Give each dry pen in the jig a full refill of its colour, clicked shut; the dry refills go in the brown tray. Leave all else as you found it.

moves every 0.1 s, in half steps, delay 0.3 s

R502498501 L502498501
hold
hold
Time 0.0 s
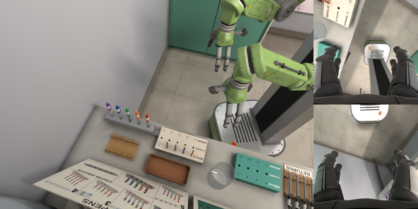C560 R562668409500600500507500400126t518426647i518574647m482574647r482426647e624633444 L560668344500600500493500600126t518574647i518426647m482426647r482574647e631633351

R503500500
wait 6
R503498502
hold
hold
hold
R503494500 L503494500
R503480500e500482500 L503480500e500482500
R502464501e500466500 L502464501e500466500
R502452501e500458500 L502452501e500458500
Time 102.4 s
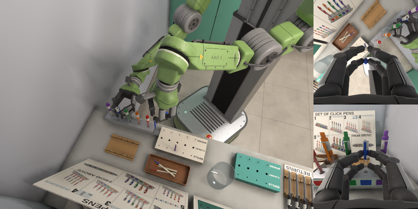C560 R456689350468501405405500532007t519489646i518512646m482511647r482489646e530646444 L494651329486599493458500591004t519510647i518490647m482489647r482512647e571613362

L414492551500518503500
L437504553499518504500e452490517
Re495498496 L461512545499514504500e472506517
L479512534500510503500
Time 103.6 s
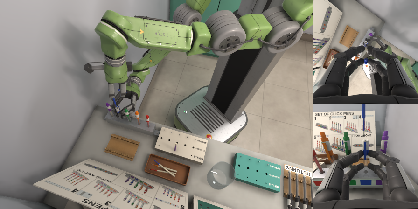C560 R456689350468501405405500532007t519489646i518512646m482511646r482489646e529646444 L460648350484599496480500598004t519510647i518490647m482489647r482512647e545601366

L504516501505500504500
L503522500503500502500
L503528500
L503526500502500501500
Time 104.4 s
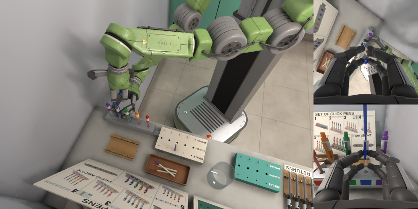C560 R455689350468501405405500532007t519489646i518512646m482511646r482489646e529646444 L460655350481598501480495598004t519510647i518490647m482489647r482512647e546606365

hold
hold
hold
L503500500
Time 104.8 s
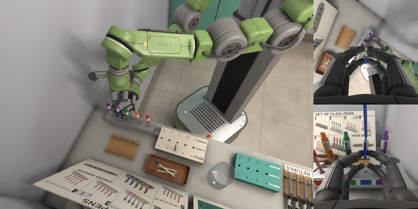C560 R456689350468501405405500532007t519489646i518512646m482511646r482489646e529646444 L460656350481598501480495598004t519510647i518490647m482489647r482512647e547606365

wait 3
L504498501501500498500
L503498500502500497500
L503500500502500497500
L503504500
L503512500501500498500
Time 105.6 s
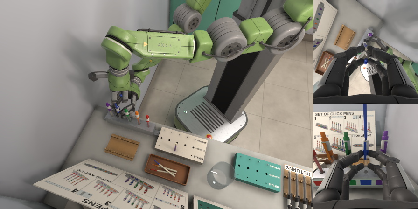C560 R456689350468501405405500532007t519489646i518512646m482511646r482489646e529646444 L460656350481598501480495598004t519510647i518490647m482489647r482512647e547606365

L503522500
L503534500
L503544500
L503540500
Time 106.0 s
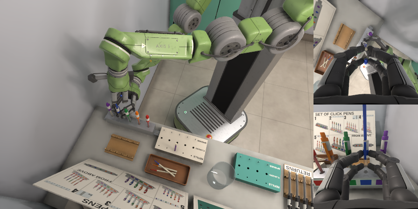C560 R456689350468501405405500532007t519489646i518512646m482511646r482489646e529646444 L460658350483599503480494598004t519510647i518490647m482489647r482512647e546605364

L503528500
L503514500
hold
hold
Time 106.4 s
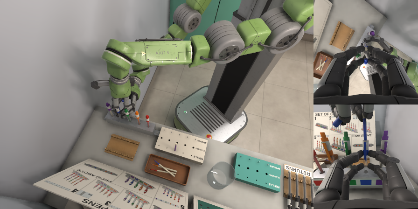C560 R456689350468501405405500532007t519489646i518512646m482511646r482489646e529646444 L460667350484599503480494598004t519510647i518490647m482489647r482512647e546609364

hold
Lt500513499i500489500m500505499r500492498
Lt500515499i500491499m500508499r500488498
Lt500516499i500490499m500511498r500487497
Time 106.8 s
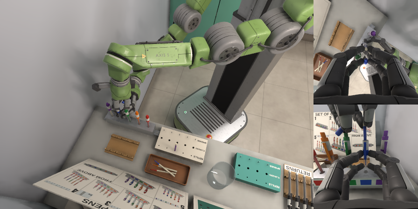C560 R456689350468501405405500532007t519489646i518512646m482511646r482489646e529646444 L460669350484599503480494598004t519510647i518490647m482489647r482512647e546610364

Lt500502500i500498500m500515495r500485495
Lt500495501i500501501m500518492r500482492
Lt500493501m500518492
hold
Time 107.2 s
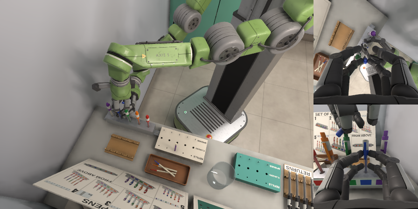C560 R456689350468501405405500532007t519489646i518512646m482511646r482489646e529646444 L460668350483599503480494598027t518524646i518482646m482488649r482512649e546610364

hold
hold
hold
L503490500500500507500
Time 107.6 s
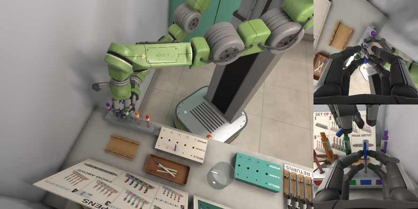C560 R456689350468501405405500532007t519489646i518512646m482511646r482489646e529646444 L460668350483599503480494598021t518519647i518483647m482489649r482512649e546610364

L500484500497502518500
L498486499494506538500
Ri501476488m501481491r501520491 L494486498491510558500
Re497498498 L494488498488512569500e605600517
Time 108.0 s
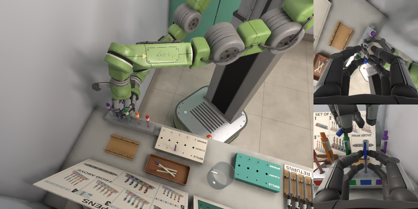C560 R455689350468501405405500532007t519489646i518512646m482511646r482489646e529646444 L460668350481598503480494598020t518519647i518483647m482489649r482512649e547610365

L492490497487512573500
Ri501476488m501480491r501519491 L491498498489510567500
L492502497489508557500
L495512496492504537500
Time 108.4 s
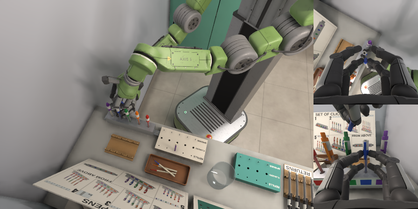C560 R456689350468501405405500532007t519489646i518512646m482511646r482489646e529645444 L457664349446584499489494599020t518519647i518483647m482489649r482512649e565626367

L500518497497502518500
L502512501
hold
hold
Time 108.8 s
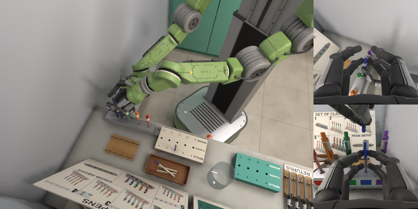C560 R456689350468501405405500532007t519489646i518512646m482511647r482489646e529645444 L454664349418557499497498600020t518519647i518483647m482489649r482512649e580639370

Ri501476488m501480491r501519491
Ri501476488m501480491r501519491
Ri501476488m501480491r501519491
Rt499518491i501476488m501480491r501519491 L500502500
Ri501476488m501480491r501519491 L500506500
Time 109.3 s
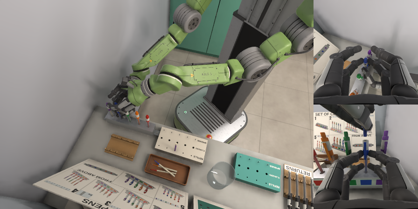C560 R456689350468501405405500532007t519489646i518512646m482511647r482489646e529645444 L454666349416555499497498600020t518519647i518483647m482489649r482512649e581640370

Ri501476488m501480491r501519491 L502510501
Ri501476488m501480491r501519491 L502514501
L502516501
L503514500
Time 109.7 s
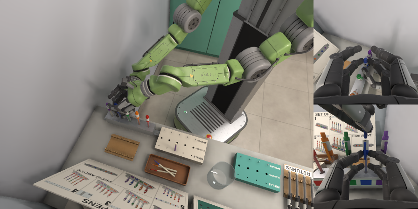C560 R456689350468501405405500532007t518489646i518512646m482511647r482489646e529645444 L454667349416555499497498600020t519519647i518483647m482489649r482512649e581640370

L503512500
hold
hold
hold
